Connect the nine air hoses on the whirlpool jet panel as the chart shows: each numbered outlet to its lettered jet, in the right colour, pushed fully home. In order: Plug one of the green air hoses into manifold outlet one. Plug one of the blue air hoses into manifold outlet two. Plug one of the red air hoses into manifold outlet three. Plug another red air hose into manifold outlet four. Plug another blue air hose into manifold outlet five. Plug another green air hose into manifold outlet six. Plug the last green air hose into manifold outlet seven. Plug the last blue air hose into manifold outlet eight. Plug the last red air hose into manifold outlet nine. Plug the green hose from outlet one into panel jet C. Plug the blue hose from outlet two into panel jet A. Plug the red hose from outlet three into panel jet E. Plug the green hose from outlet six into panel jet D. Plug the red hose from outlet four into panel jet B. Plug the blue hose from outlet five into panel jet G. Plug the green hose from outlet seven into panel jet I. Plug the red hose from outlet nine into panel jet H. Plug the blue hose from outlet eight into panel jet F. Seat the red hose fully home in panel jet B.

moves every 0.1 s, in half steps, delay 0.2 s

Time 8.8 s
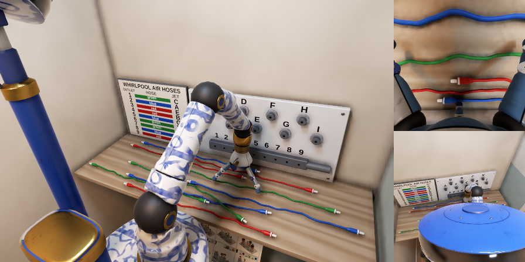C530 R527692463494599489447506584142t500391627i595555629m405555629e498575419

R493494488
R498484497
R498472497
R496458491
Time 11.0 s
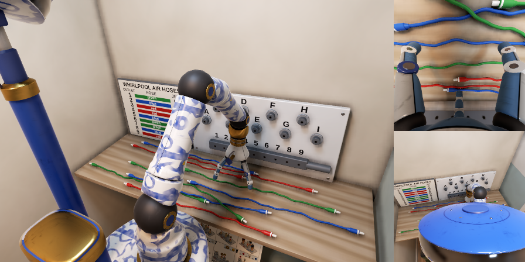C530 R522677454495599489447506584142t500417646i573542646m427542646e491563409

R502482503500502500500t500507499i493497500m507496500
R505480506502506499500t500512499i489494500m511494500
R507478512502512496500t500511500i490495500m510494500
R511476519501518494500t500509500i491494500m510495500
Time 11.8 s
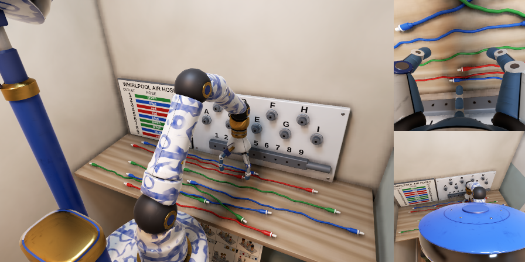C530 R525669459498600491462507592110t500435647i554531647m446531647e489562408

R518494531505534489500t500508500i490494500m510494500
R516496533505534489500t500509500i490494499m510494498
R518500531505532489500t500509500i490494494m510494493
R519502533507532490500t500508500i490494490m511494490
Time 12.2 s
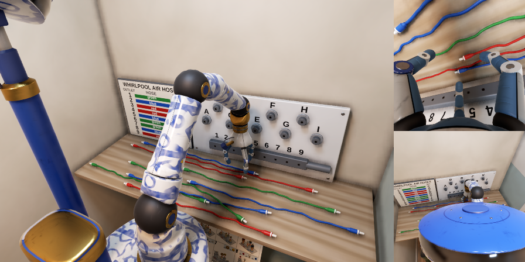C530 R529668466503600494484507598090t500442647i544526647m456525647e487564412

R518502531507534490500t500508500i489494487m511494488
R517504530507534490500t500511495i490494491m510495492
R518506531509532491500t500512491i490494496m509495496
R517510530509532491500t500511488i491495499m508495499
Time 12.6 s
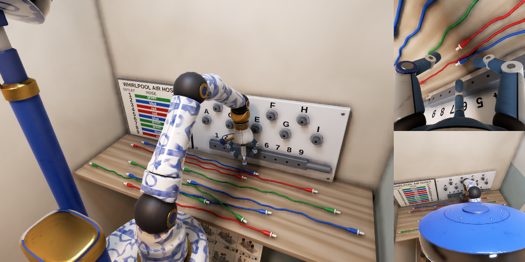C530 R534668474509599497514502599058t500454647i529517635m472516635e486567417

R514514527507530492500t500512490i495497499m505497499
R513514521507526492500t500509495i496498500m504498500
R509516516505520494500t500507498i498499500m502499500
R505514511505514496500t500505500
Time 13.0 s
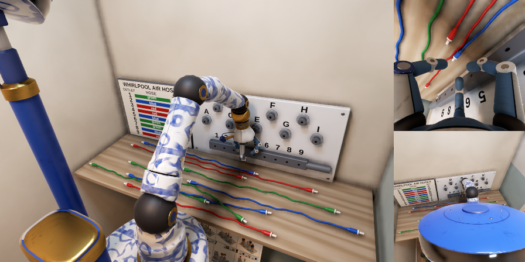C530 R537671480514599499537495593034t500470634i520511633m480511633e486571422

R503514508503510498500t500505500
R501508502
R500502500502502499500t500504498i497498498m503498498
Rt500502500i500500499m500500499
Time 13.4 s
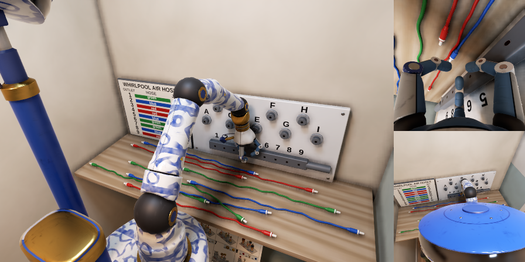C530 R538674482517599500546492588027t500477633i518511633m482511633e485573425

Rt500501500m499500500
R500496500i501501501
R500486497
R499472491
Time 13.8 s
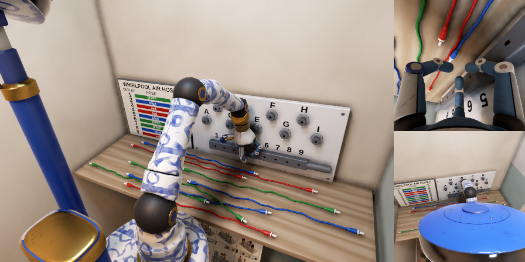C530 R538674482517598501547491588025t500479633i518510632m482510632e485573425

R490458473500504500500
R482452451500510500500
R472460424500512500500
R466476403498514501500
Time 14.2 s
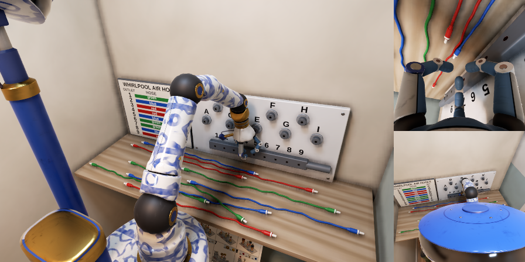C530 R538668480517598501548491588026t500479633i518511633m482510632e483569421

R462488394498516501500
R461498392498516501500
R463506391498514501500
R461512392497514502500
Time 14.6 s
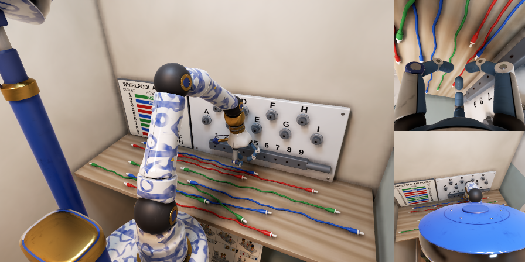C530 R530662457518598500558490581026t500479633i518511633m482510632e476557407

R461518395497516502500
R464526400498516501500
R470534415497514500500
R477538438497514500500
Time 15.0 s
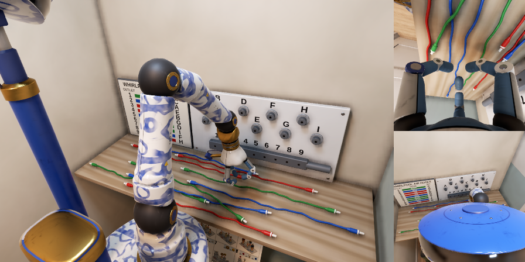C530 R521666433517599498566490574026t500479633i518511633m482510632e470550392

R487534465498510501500
R495526484498506501500
R499514496
R499504498
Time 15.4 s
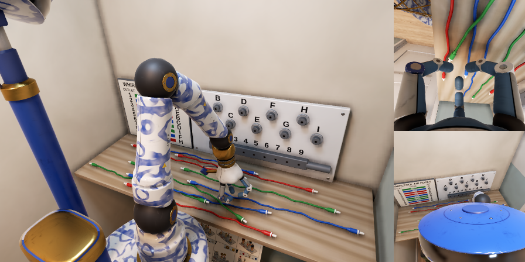C530 R517673422517599496572491568026t500479633i518511633m482510632e470549388

hold
hold
R499504498501516502500t500502500i498498500m502499500
R498508497501532502500t500503499i497498498m503499499
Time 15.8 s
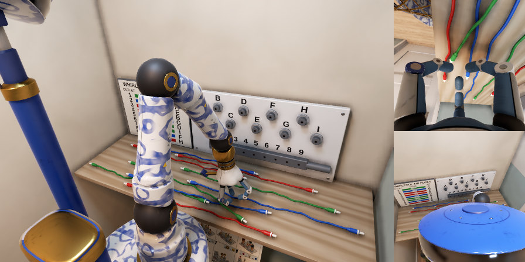C530 R517675421517598495573491568026t500479633i518511633m482510632e470549390

R498514497501542502500t500502500i498499500m502500500
R498518497502550503500t500502499i496498498m503498498
R499520498502554503500t500505497i493496496m507496496
R500520500501554502500t500500501i501500501m500500501
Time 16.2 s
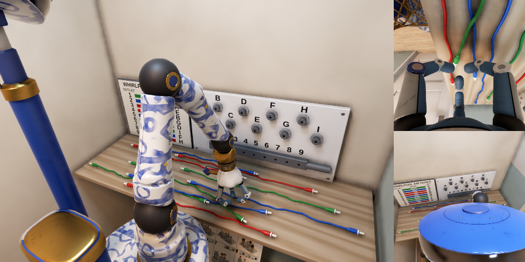C530 R516677421513599492588492546021t500481632i516509632m484510632e471550392

R500520500500556500500
R500520500498554501500t500497502
R502520499498554501500
R502522499497554500500e502520540
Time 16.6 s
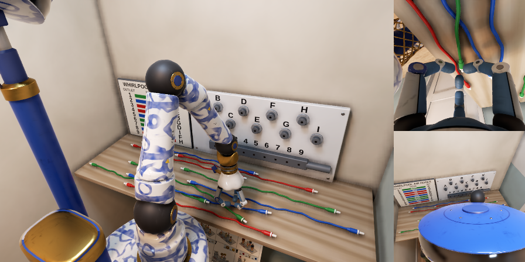C530 R516682420508599488600493505019t500482633i515508632m485509632e473553400

R501522502496554498500
R501522502496552498500
R500530500499538498500
R499538498499522498500
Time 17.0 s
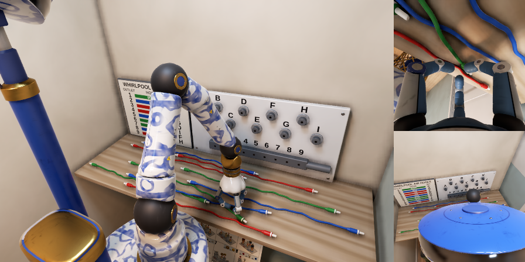C530 R516686420502599484595493469021t500481633i516509633m484509633e474557408

R499532498
R500522500500502500500t500503500i497499500m502499500
Rt500505500i495498500m504497500
R502504499t500499501i495497500
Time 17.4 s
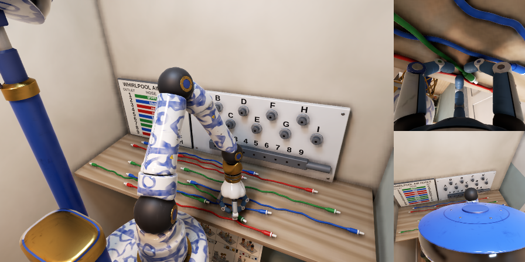C530 R516694420500598482587491451020t500482632i516509633m484509633e477562415

Ri495497500m504497500
Ri495497500m505498500
Ri495497500m505498500
Ri495497499m505498500
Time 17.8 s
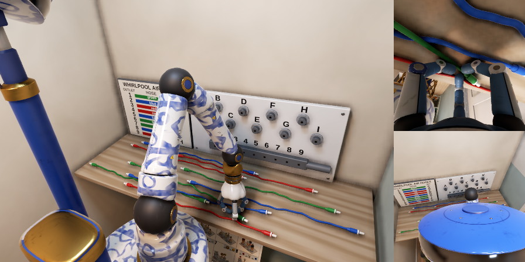C530 R516695420500598483587492451011t500484630i510506633m489506633e477563416

Ri494497499m505497499
Ri498500499m506497499
Rt500501500i495498496m505498496
Rt500505499i489495492m510495492
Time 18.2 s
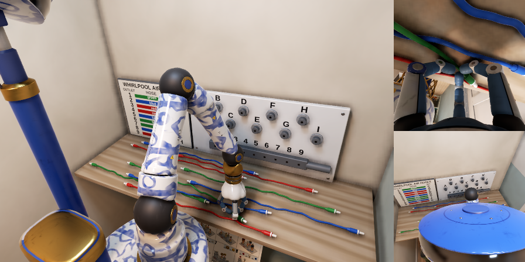C530 R516694420500599483587492451008t500483631i509504635m491505634e477563416

Rt500509496i484492487m514492487
Rt500509496i484491487m515491487
hold
hold
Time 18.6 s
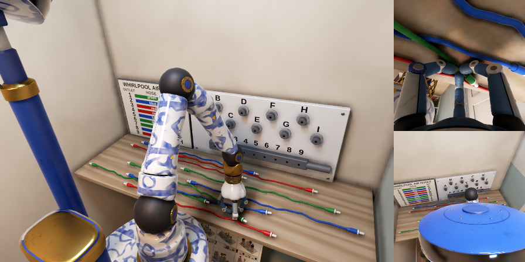C530 R516694420500598483587492451007t500484631i509505634m491505634e477563416

hold
Rt500509495
Ri483491486m516491487
R500492503m516491486
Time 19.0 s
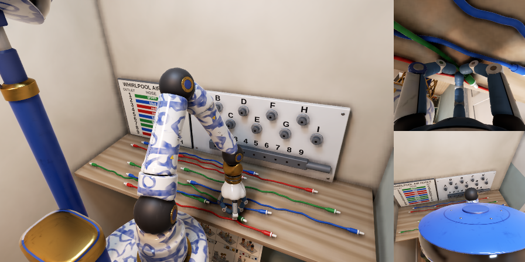C530 R516694420500599483587492451007t500484631i509504634m491505634e477563416

R496478505
R489458515503488500500t500505498i482494486m517495487
R482444530505470504500i482495487
R475444543506456505500m518495488
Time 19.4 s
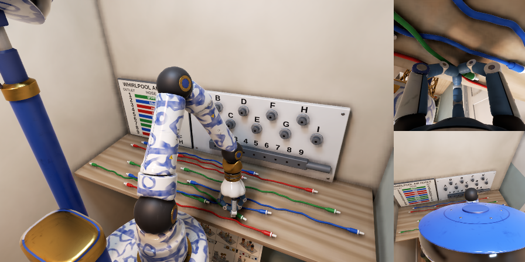C530 R516691421500599483587492452002t500490628i508500633m491500632e476562415

R470452554506448505500t500505497
R464460563506444505500t500506497m518495487
R463468564507444502500i481494486
R462474567507442502500t500498503i496503499m503503500
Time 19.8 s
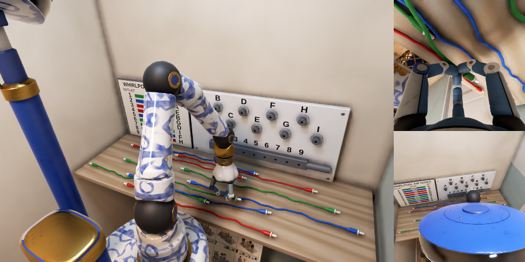C530 R510679432502599488599496484002t500490630i509500634m492500633e470555405

R463476569507442502500t500502503
R463480572507442502500t500503502m503503499
R466482572508444501500t500504501
R467486574507444500500t500505500
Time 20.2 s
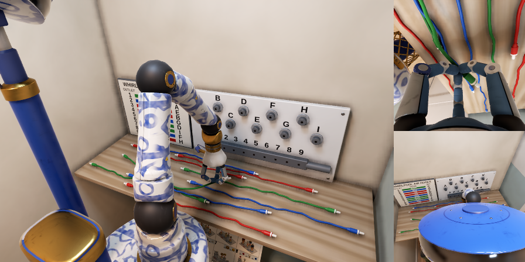C530 R502674445504600494597497523002t500490632i509502635m492502634e466553403

R471490568506448498500t500505500
R483494542504468499500t500505500
hold
Rt500505496i490494492m509495493
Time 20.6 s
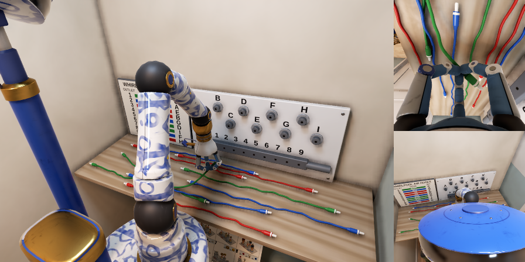C530 R494671463506600501577494564000t500495633i508505635m492505635e465555405

R500500500500500500500t500509493i484490487m515491488
Rt500511490i481488483m518489484
Rt500511491
hold
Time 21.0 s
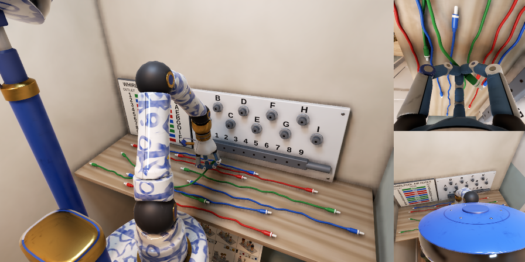C530 R494670463506600501576494565000t500496633i508505635m492504635e465555406

hold
hold
hold
R509504496501514504500
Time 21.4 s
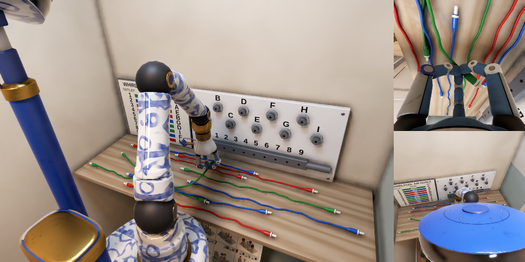C530 R494670463506600501576494565000t500496633i508503635m492503634e465555406

R521510492503530510500
R532520489503542515500
R536526488503550518500
R535532487500552520500
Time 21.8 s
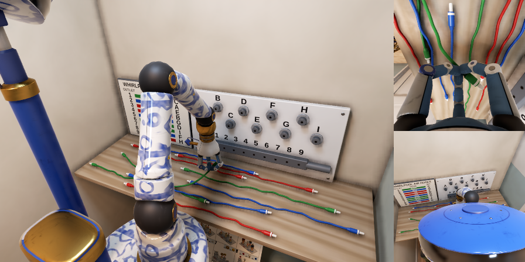C530 R497672462501600502585498553000t500496633i508503635m492503634e467555407

R532538489500552520500
R529542492499552518500
R523542491496550518500
R519544491494546519500
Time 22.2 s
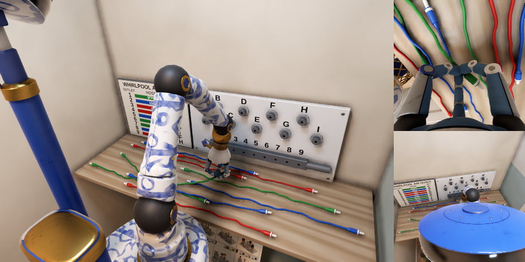C530 R504680460487599504598512515000t500496633i508503635m492503634e475560412

R514546495495538516500
R509538499499522508500
R504526499500508503500i482491485m517492486
R500512497500502500500t500505494i488495489m511495490
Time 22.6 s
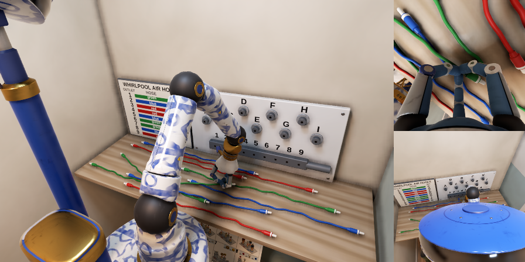C530 R508690458476597505595525483000t500496633i508503635m492503634e484567418

Rt500492499i501502495m499502496
Rt500485500i509507498m490507499
Rt500485501i511508499m489508500
Ri509506501
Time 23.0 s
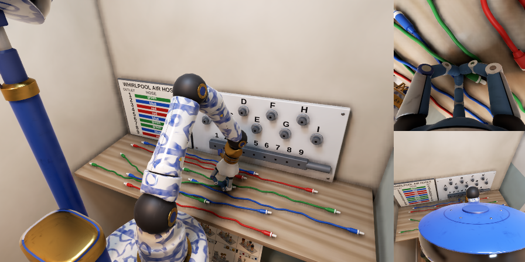C530 R508693458475597506595525481001t500492632i508503632m492504632e486569420

Rt500496500
Rm499501500
hold
hold
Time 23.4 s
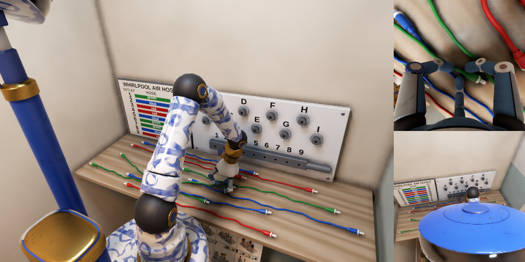C530 R508693458475597506595525481026t500479633i518510632m482511633e486569419

hold
R501486502
R501472502502496499500
R500468500504480492500
R500470500508464487500
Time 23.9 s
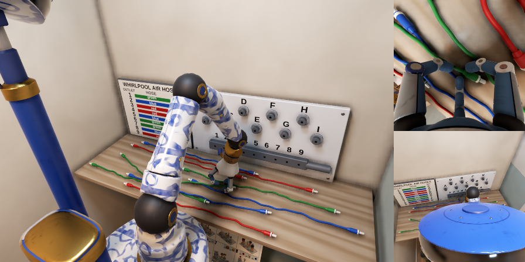C530 R508691458475597506595525481026t500479633i518510632m482511633e485568419

R500476500508454484500
R500482500508448484500
R501482502507446482500
R500482500504446482500
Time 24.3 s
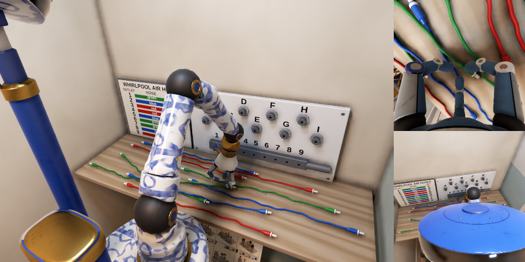C530 R508685458483598506598517506026t500479633i518510632m482511633e481563415

R497482500503446483500
R501482502503446483500
R501484502501446482500
R500484500500446483500
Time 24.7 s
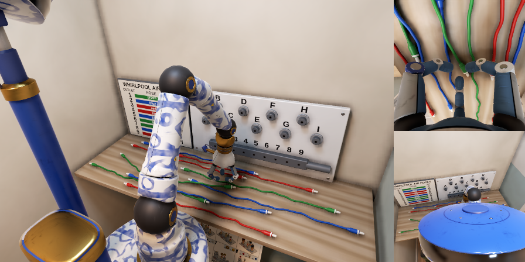C530 R508681458494600505588503547026t500479633i518510632m482511633e478560411

R500482500497446482500
R501482502497446482500
R500484500494446482500
R500484500493450483500
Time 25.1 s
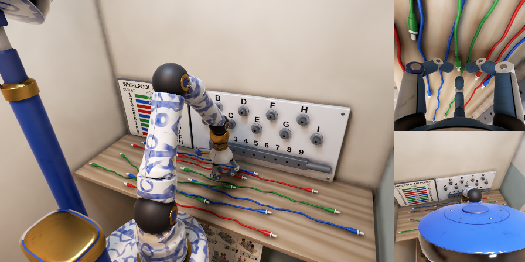C530 R509677459505600505561492579026t500479633i518510632m482511633e474557407

R501492502493464488500
R501500502497478492500
R500502500498490497500
hold
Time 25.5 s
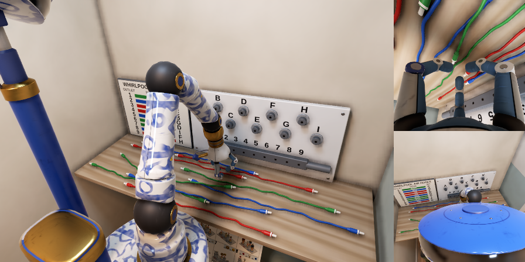C530 R509674459516599505528491596026t500479633i518510632m482511633e471555405

hold
R498512501500492500500t500503500i498499501m502498500
R497528502500482500500t500503498i497498498m503498498
R495546504501474502500t500502500i498499500m502499500
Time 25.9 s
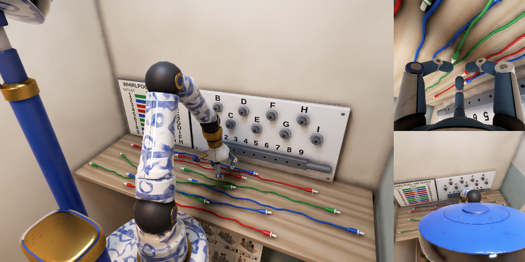C530 R509675459517598505523492597026t500479633i518510632m482511633e471555405

R495558504501470502500t500503498i497498498m503498498
R497558502500476500500t500505497i494497496m506496496
R497552500500486500500t500499501i500500501m500500501
R497536500m498501502
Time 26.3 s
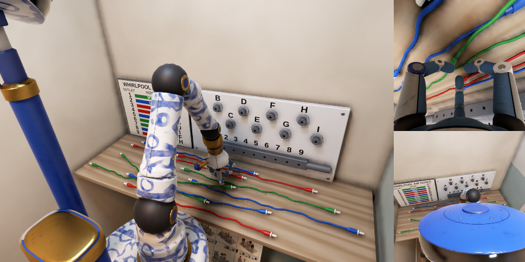C530 R509684460515599508505492600020t500482632i516509632m484509632e475559410

R500522500t500497502
R501514504502500499500
R503510510
R501506512
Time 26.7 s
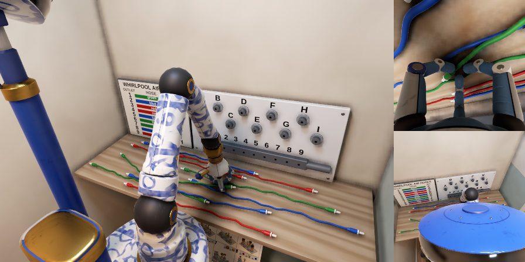C530 R508693460515599508499492600019t500482633i515508632m485508632e477563416

R500504510
R500504507
hold
R501504504t500502500
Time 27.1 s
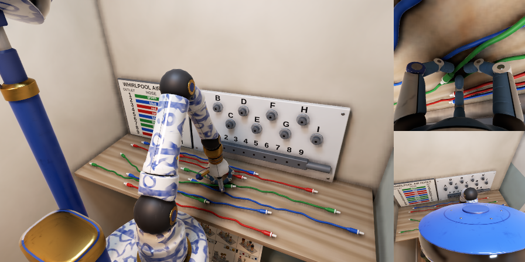C530 R508694462515598508499492600021t500480633i515509633m484509632e477564418

Rt500501500i496498500m504498500
hold
Ri496498500m504498500
Ri496497500m504498500
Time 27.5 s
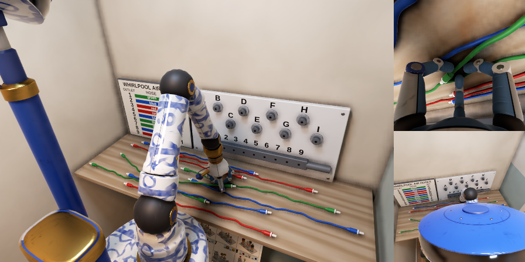C530 R508694462515599508499492600019t500480633i514508633m486508633e477565418

Ri496497500m504498500
Ri496497500m504497500
Ri495498500m504497500
Ri495498500m504497500
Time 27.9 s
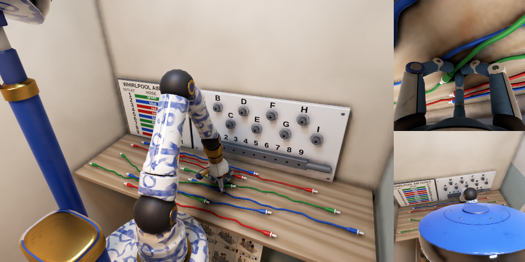C530 R508694462515599508499492600013t500479633i510505633m490506633e477565418

Ri495498500m505498500
Ri495497499m505498499
Ri494497499m506497499
Rt500503499i496499498m505498498
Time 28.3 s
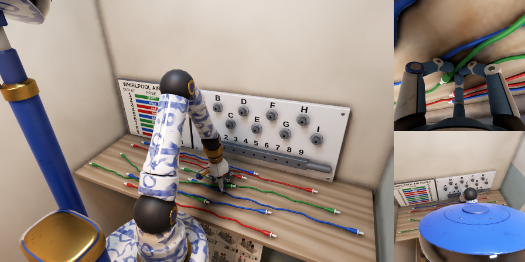C530 R508695462515599508499492600007t500479633i506503634m493503634e477565418

Rt500507497i492497494m508497494
Rt500511495i487494489m513494489
Rt500514493i483492485m516492485
hold
